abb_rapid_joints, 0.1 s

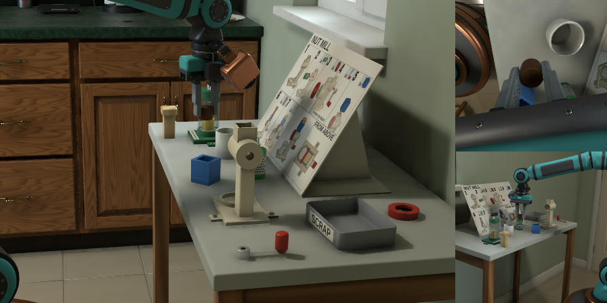R joints -39 -5 112 0 73 100, 473 336 121, 0 1 -100, 87 49 0, 29. Camera 624 -1289 541, -6 95 -30, 100 7 3
MoveAbsJ [-39.0,-5.4,111.6,0.3,73.4,99.6], vmax, fine, tool0;
g_MoveTo 29.2;

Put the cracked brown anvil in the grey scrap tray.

MoveAbsJ [-30.4,-4.7,109.6,-0.3,75.1,100.1], vmax, fine, tool0;
g_MoveTo 21.1;
